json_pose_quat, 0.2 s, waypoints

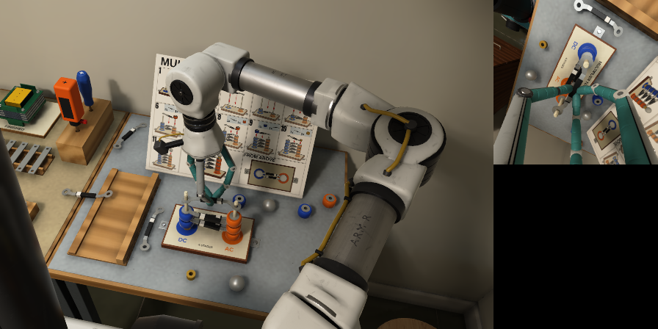R 488 -54 131, -6 -15 -99, 100 -2 -5, 5, tips 0 -13 199, 6 4 198, -5 5 198. Base. Camera -75 -163 870, 67 5 -74, 17 -98 9
{"arm": {"position": [0.488, -0.054, 0.131], "rotation": [0.034, 0.711, 0.699, -0.072], "gripper": 0.005, "thumb": [0.000, -0.013, 0.199], "index": [0.006, 0.004, 0.198], "middle": [-0.005, 0.005, 0.198]}, "base": [0.000, 0.000, 0.000]}

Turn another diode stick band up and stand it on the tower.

{"arm": {"position": [0.488, -0.054, 0.107], "gripper": 0.007, "thumb": [0.000, 0.009, 0.191], "index": [0.000, -0.012, 0.193], "middle": [0.000, -0.010, 0.194]}}
